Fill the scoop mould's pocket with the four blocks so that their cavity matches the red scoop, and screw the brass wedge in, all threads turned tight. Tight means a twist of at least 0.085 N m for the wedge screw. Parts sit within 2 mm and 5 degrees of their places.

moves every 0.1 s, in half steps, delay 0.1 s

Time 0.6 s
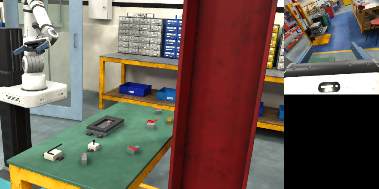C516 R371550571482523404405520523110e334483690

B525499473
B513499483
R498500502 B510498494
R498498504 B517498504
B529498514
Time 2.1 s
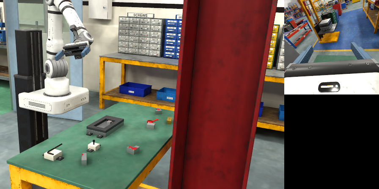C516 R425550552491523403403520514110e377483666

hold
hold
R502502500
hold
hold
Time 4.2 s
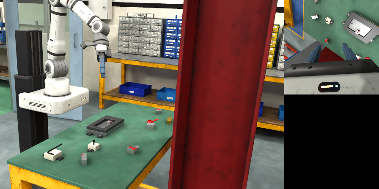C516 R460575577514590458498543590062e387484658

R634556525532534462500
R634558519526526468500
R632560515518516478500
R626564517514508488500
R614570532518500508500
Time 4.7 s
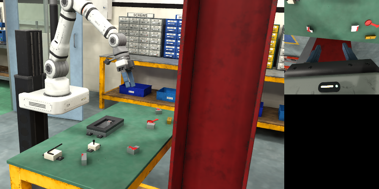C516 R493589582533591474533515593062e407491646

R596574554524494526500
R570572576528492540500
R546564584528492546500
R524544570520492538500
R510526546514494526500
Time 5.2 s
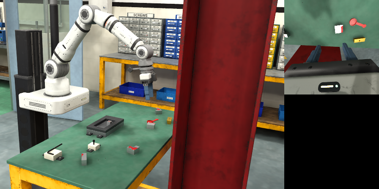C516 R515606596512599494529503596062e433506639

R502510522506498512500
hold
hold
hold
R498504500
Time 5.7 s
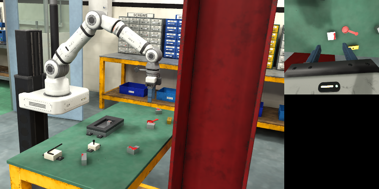C516 R517610602500600500526500596062e440511639

R498516500e500516500
R500532500e500534500
R500546500e502548498
R500556500e504550498
R498554500e504550498
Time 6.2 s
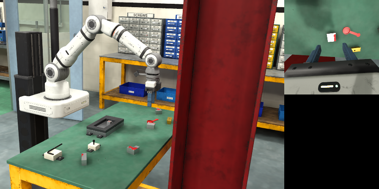C516 R517617602500600500526500596062e440517639

R500550500e502548498
R500542500e500546500
R500544500e500546500
R500544500e500546500
R500536500e498544500
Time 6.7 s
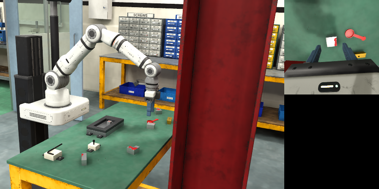C516 R516630602500600500526500596062e440529638

R500520500e496530500
hold
hold
hold
hold
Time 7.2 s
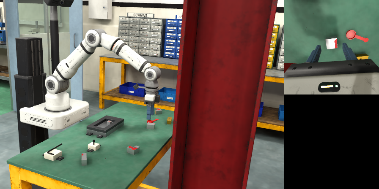C516 R517633602500600500526500596062e439535639

hold
R504514498502498500496
R508530496502496500491
R508542496
R504542498500498500494
R502534500
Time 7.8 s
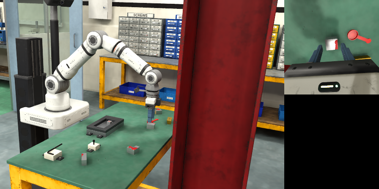C516 R518638602500600501525499597053e442538637

R500524500
R500512500
R500506500
hold
R500502500
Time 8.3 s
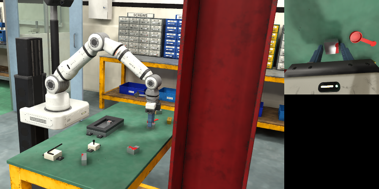C516 R518644602500600501524499597050e444540637

R498500500500500500460
R498500500500500500460
R500500500500500500460
R500500500500500500460
R500500500500500500461
hold
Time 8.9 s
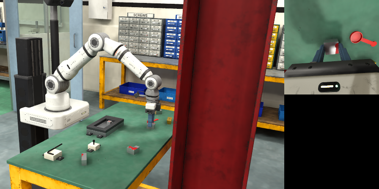C516 R518644602500600501524499597039e444540636

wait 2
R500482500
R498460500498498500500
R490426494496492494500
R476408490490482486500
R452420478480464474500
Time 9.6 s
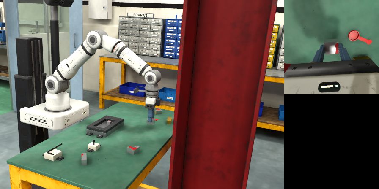C516 R517635601502600499521501598039e441537638

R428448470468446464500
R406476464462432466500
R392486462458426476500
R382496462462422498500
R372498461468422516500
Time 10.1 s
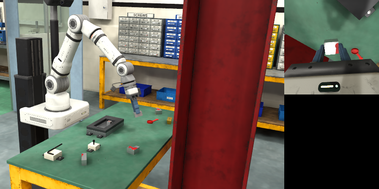C516 R496625593532593480473529592039e415518645

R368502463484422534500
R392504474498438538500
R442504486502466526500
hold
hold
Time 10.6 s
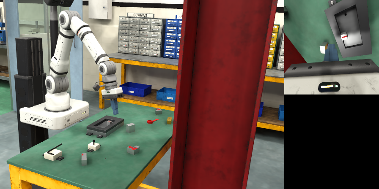C516 R472625587521597485428526564000e403513645

R504494500502510498500
R510490500502524494500
R518490500504544488500
R524496498506560484500
R528502498508568482500
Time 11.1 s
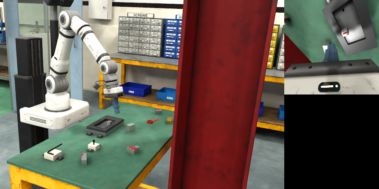C516 R475624587523596482444528578000e403513646

R530504498510568480540
R530504500510568478540
R528506498510568478540
R528506498510568478540
R530506498512568476540
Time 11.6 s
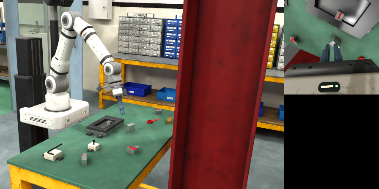C516 R482625586527593475502525597016e406514646

R528508498512568474540
R528512500514566474533
R528520500514566472500
R528528498512562472500
R518536498510546480500
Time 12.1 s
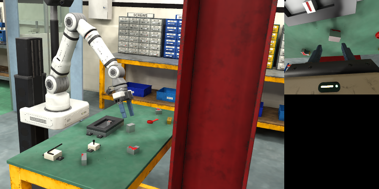C516 R489628586532589468559508581061e410516645

R512536500506526488500
R504522500
hold
R498500500500500500500
hold
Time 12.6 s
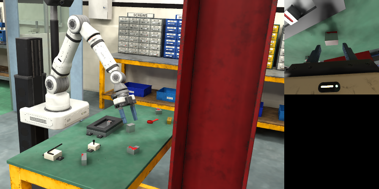C516 R492634586533588466571500570062e415518643

hold
hold
R500506502500502500500
R498514506500504500496
R498522506
R498526502500500500492
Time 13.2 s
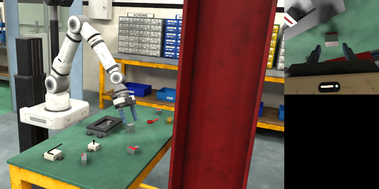C516 R491636586532588466572500569062e416518643

R500524500
R502520498
R500514500
R500512500
R500508500
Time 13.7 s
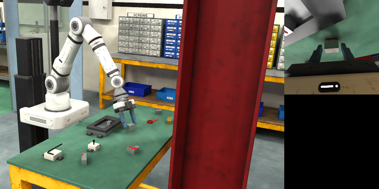C516 R491641587532588466572500569054e419520641

R500504500500500500497
hold
hold
R500498500500500500460
R500498500500500500460
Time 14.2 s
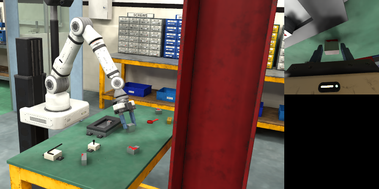C516 R491642587532588466572500569051e419521640

R500500500500500500460
R500500500500500500490
R500500500500500500490
R500500500500500500490
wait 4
R500484500
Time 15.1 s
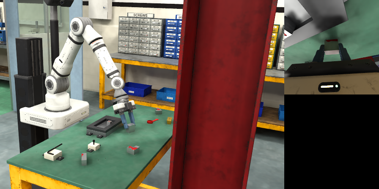C516 R491642587532588466572500569039e419521641

R500466500
R500438500
R498424500498498504500
R498430496494488520500
R498448494488478540500
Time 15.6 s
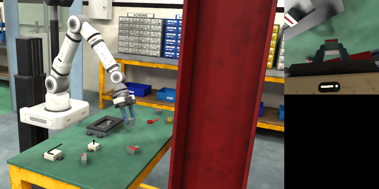C516 R491632586532589466572501569039e414517644

R500468490486468554500
R498480490486464560500
R496488488490464562500
R498490488492464564500
R498492490496464564500
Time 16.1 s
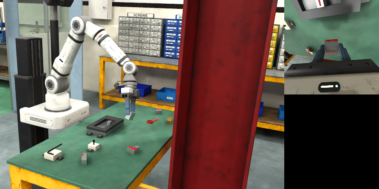C516 R490624584501592461544534583039e420520645

R498494490498464564500
R498494490502466564500
R498494490506468566500
R498496490510470566500
R498496490512470566500
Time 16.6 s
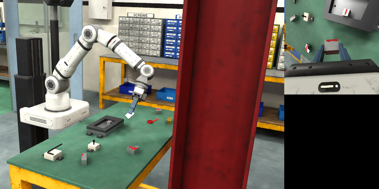C516 R490623582463582456494545589039e436531641

R498498490516474566500
R500502490518476566500
R502512490520478564500
R502520492522480560500
R500536494516488542500
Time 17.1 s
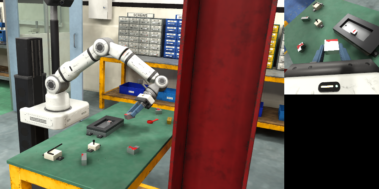C516 R490624579433558454455516588039e452548638

R500552496508494522500
R498562498
R498562500500500502500
R500554500
R500542502
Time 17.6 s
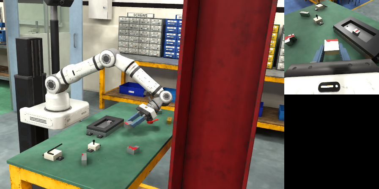C516 R490637578425547454448500585039e459561635

R500522502
hold
R500498500
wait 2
R500500500
R500504500
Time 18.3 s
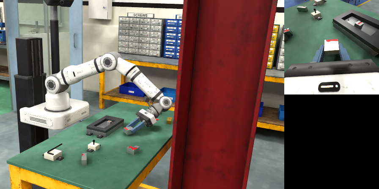C516 R490643578425548455448500586039e461565635

R500508500
R498508500
R498506500
R498506500
R500508500
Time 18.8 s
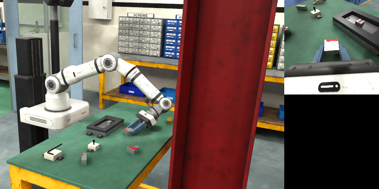C516 R490644578425548455448500586039e461566634

R500498500500500500500
hold
hold
hold
hold
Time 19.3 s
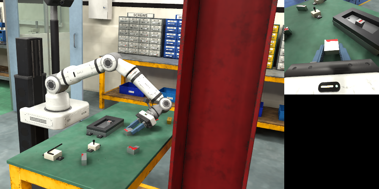C516 R490645578425547454448500586039e461566634

hold
R500498502500500502518
hold
R500500500
hold
hold
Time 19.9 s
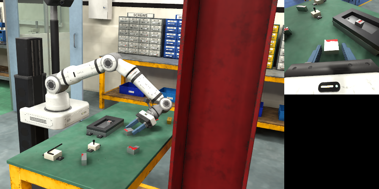C516 R490644578424547454448500586057e462566634

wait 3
R500482500
R498462500500500498500
R498432500498502494500
R498414500496506486500
R498420500488518464500
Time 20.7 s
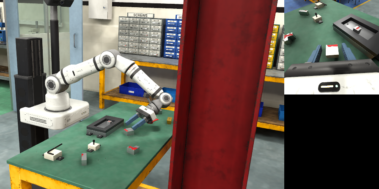C516 R490635578425548455449502586057e459562635

R496442498480532444505
R494466498478544432500
R496484500480550432500
R498494500484554432500
R500502500488558436500
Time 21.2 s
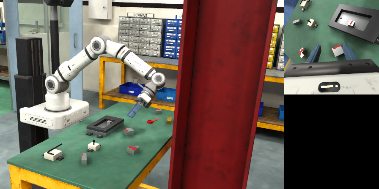C516 R489625578443575466488533594062e447544635

R498504500494562438500
R498508500498566440500
R500510500502568444500
R502514500508570446500
R502524500512568452500
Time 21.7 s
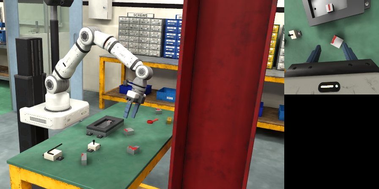C516 R489626578476596486555525580062e433532633

R500532500514564458500
R500538502512544472500
R500536500508524484500
R500524500
R500510500
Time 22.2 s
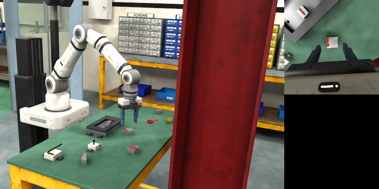C516 R489635578499600500585500552062e426529629

hold
hold
hold
R500510500500502500496
R500522500500502500491
R502532500500502500500
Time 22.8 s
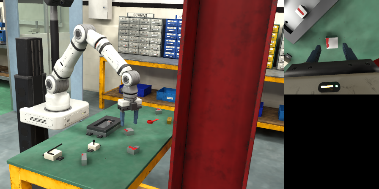C516 R489636578500600500586500552062e426530628

R502532500500502500490
R500528502
R498520500
R500512500
R500506500
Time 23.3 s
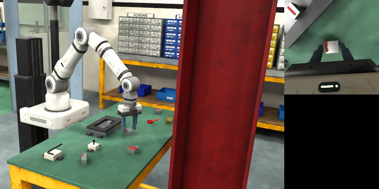C516 R489643578499600500586500551050e429532627

hold
hold
R500500500500500498460
R500500500500500500460
R500500500500500500460
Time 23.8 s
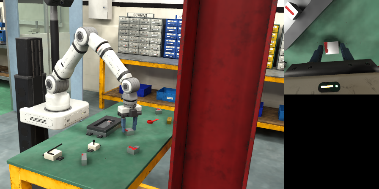C516 R489644578500600500586500551050e429532626

hold
R500500500500500500460
hold
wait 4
R500484500
R498464500
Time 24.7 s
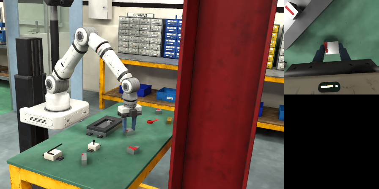C516 R489644578500600500586500551039e429532626

R494430500498506496500
R486410502494514490500
R470418502486528480500
R452446504480542472500
R436474508482556466500
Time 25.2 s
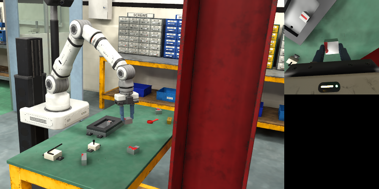C516 R486628578509599493592495539039e420524632

R426488510490564468500
R420494516506568486500
R416498518522568506500
R420504520534564522500
R426510520534558526500
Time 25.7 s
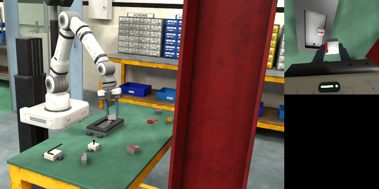C516 R467625581514598487597484484039e403514642

R448516514524540522500
R472522510514520514500
R490516504506506506500
R498506500502502502500
hold
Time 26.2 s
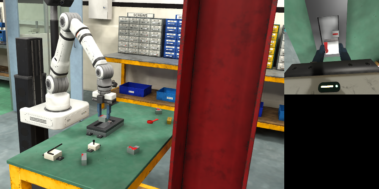C516 R457630584500600501591501459039e405516638

R500498500
hold
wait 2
R502500502
R504502504
R506506506
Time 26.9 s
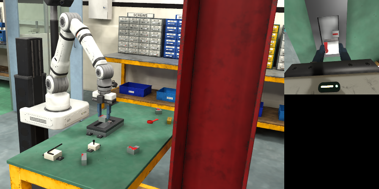C516 R458630584500600501591501459039e405516638

R506506508
R506506508502502500500
R504504508
R504506504
R502508502
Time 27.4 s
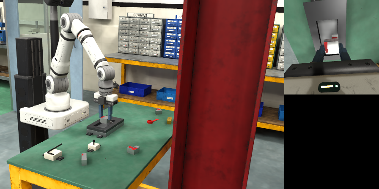C516 R459632586500600502591501458039e406516638

R500510500
R500516500
R500520500
R500498500
R500498500
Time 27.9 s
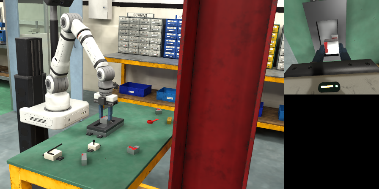C516 R459632586500600502591500458039e407516637

hold
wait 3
R498498500
R498494500
R498494500498500502500
R498496500
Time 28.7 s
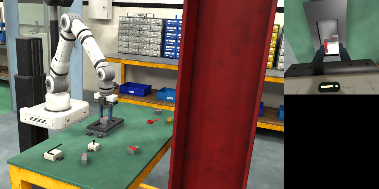C516 R459632586500600502591501458039e406516638

R498502502
R498506502
R498508500
R500512500
R500516500
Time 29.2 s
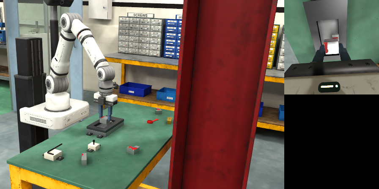C516 R459632586499600501591501458039e406516638

R502522500
R502498500500500500500
R502498500
hold
hold
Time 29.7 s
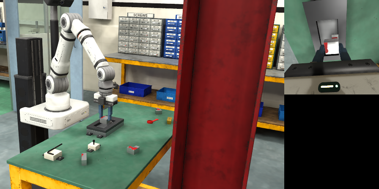C516 R459632586500600501591501458039e406516638

hold
hold
R500496500
R498492500
hold
hold
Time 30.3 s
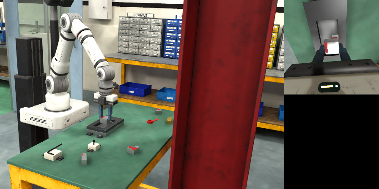C516 R459632586500600501591501458039e406516638

R500502500
R500508500
R498510500
R498510500
R500516500
